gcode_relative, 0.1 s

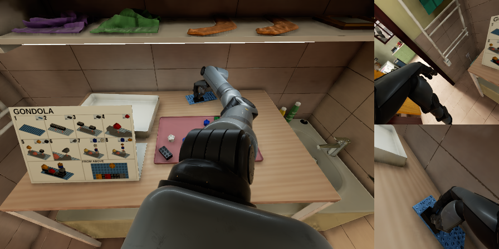R 220 -879 43, 10 -4 -99, 78 -61 11, 4, tips 19 38 121, 25 60 124, 6 59 123, -14 43 56. L 550 89 349, 0 0 -100, -100 0 0, 96, tips 17 13 122, 29 -106 123, 6 -107 125, -18 -107 121. Base. Head -75 45. Camera 70 -75 595, 19 -69 -70, -96 -27 0

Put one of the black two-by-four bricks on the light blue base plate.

T1 G91 G1 X0.4 Y0.3 Z-2.0 A0.0 B0.0 C0.0 S0.0
